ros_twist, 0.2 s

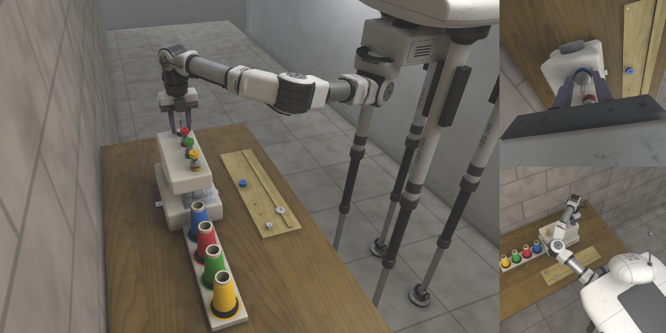R 814 -147 205, 0 0 -100, -100 0 0, 37. Base. Camera 949 869 775, -27 -77 -58, -94 33 0

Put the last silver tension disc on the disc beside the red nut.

twist: {linear: {x: -0.002, y: 0.002, z: 0.089}, angular: {x: 0.00, y: 0.00, z: 0.00}}
gripper: {position: 0.042}
cmd_vel: {linear: {x: 0.000, y: 0.000}, angular: {z: 0.00}}
